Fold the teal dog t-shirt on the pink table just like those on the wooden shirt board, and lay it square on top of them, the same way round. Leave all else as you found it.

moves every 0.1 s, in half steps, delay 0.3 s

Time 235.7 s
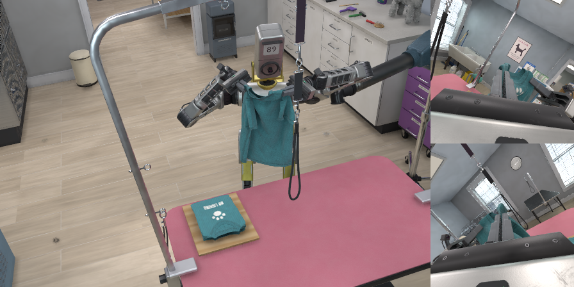C535 R517700628534486407417542464004e448760682 L549702617422486439445469577004e649723693

hold
hold
hold
hold
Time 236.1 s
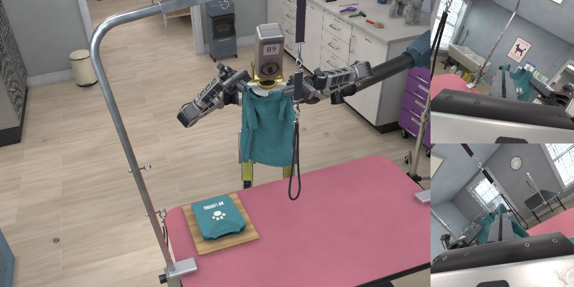C535 R517700628534486407417542464004e448760682 L549702617422486439445469577004e649723693

hold
hold
hold
hold
R497500493501502511500 L491500480497498493500
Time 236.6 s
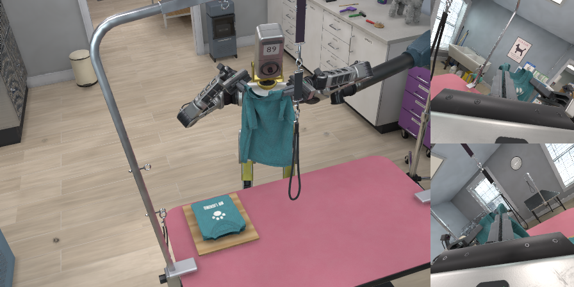C535 R517700628534486407417542464004e448760682 L549702617422486439445469577004e649723693

R492502486501502522500 L482502460495496485500
R487504482500502524500 L477502454494496481500
R489504481500502524500 L477502454492494482500
R493506479501504526500 L477506454492494482500
R493506479501504526500 L476508452494494483500
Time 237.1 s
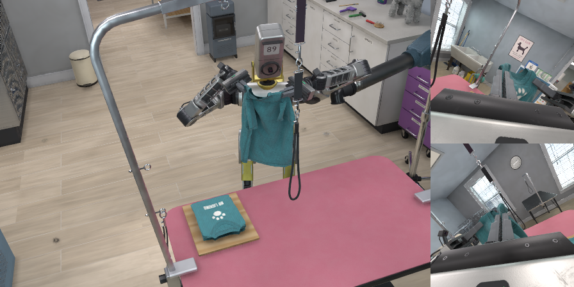C535 R516700627534489406413535465004e448758682 L548702613422489438442474577004e645719692

R492508477501504526500 L474508453494494483500
R492508477501504526500 L474508453494494481500
R491510476501504526500 L474510453494496481500
R491510476502504523500 L474510453493496484500
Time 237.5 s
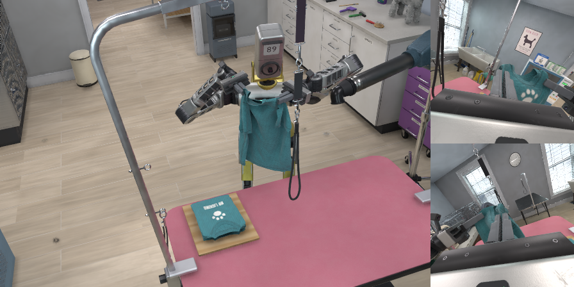C535 R514702622533496406407519467004e446756684 L543703603424496436437486576004e634712690

R492510473500504515500 L470512450495496489500
R492512468500506504500 L466514445500496496500
R490516463500506500500 L462516440
R491518460500506500500 L458516438502498499500
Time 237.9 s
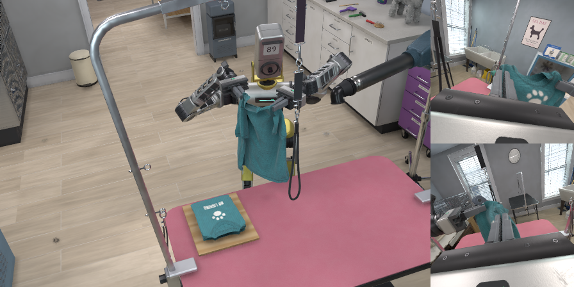C535 R512704617530503405405502470004e447753684 L537705593425503433433498575004e621709687

R493520461500506500500 L457518438e433540454
R493522461500508500500 L458520442500496500500e436548452
R492522464500508500500 L463524447500496500500e441552457
R495524469500506500500 L468524455e442554465
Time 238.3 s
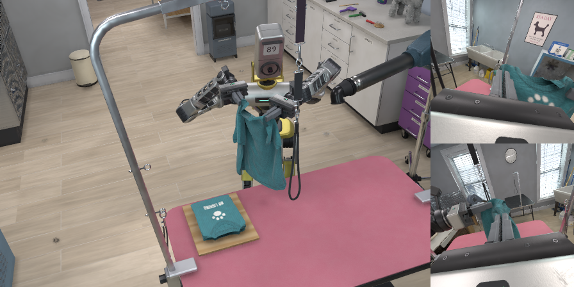C535 R510707610526503403403500474004e448755683 L529708581427505432432500574004e607712679

R495526478500506500500 L477524469502498499500e459546473
R498530486501506502500 L486526478501496497500e478532481
R500532496501504502500 L495530489499498498500
R500540500503502501500 L498538496500500500500
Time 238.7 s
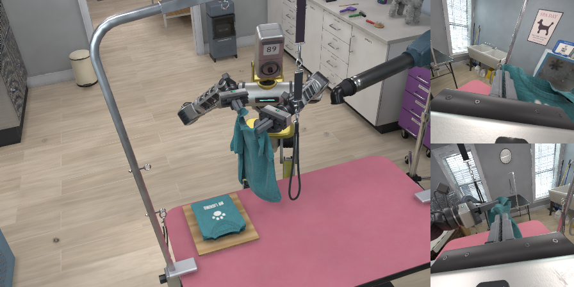C535 R509712602521503402402500479004e449757681 L520713569428506431431500573004e593723670

R500546500504500500500 L501546497502502499500
R500550500505500502500 L500550500502504499500
R500544500505500502500 L502544499
R501536502505500502500 L501536502500504500500
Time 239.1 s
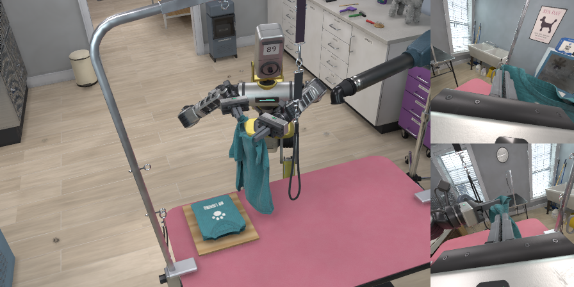C535 R508719600518504402402500482004e449761681 L518720567428507431431500572004e592728667

R502524510 L502524508499506498500
R505516520e490502507 L506516517499508498500
R510510533502498499500 L512508532500508500500
R517506543 L519506542500508500500
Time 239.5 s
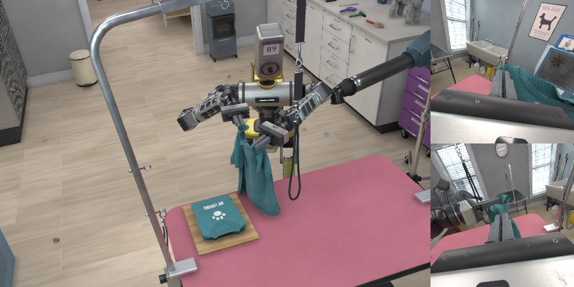C535 R509728600518508402402500482004e447766682 L518730567426508433433500574004e597731664

R522506547500498500500 L523504546500510500500
R526506547501498502500 L526506547500510500500
R530508541501498502500 L530508541500510500500
R533508533500498500500 L531508534500510500500
